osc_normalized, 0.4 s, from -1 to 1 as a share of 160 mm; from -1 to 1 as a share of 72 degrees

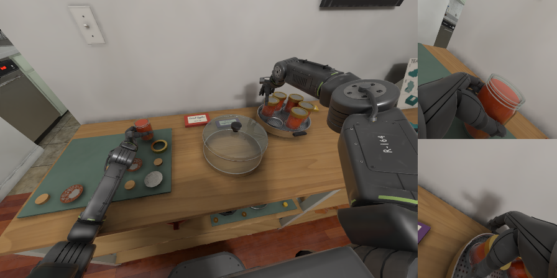R 719 -417 917, 1 -1 -100, 97 -22 1, 81, tips 13 -11 103, 20 89 104, 5 89 106, -8 34 55, -18 33 50. L 686 193 836, 74 -61 -29, -63 -77 0, 64, tips 13 0 106, 17 -76 106, 3 -77 105, -11 -76 102, -23 -73 91. Base. Head -11 45. Camera 136 -18 1276, 69 -13 -71, -19 -98 0

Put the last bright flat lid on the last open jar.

[-0.004, 0.008, 0.004, 0.000, 0.000, 0.000, -0.99, 0.000, 0.000, 0.000, 0.000, 0.000, 0.000, 0.000, 0.000, 0.000, 0.000, 0.000, 0.000, 0.000, 0.000, 0.000, 0.000, 0.005, -0.001, 0.000, 0.000, 0.000, -0.21, 0.000, 0.000, 0.000, 0.000, 0.000, 0.000, 0.000, 0.000, 0.000, 0.000, 0.000, 0.000, 0.000, 0.000, 0.000, -0.168, 0.614, -0.001, 0.000, 0.000]
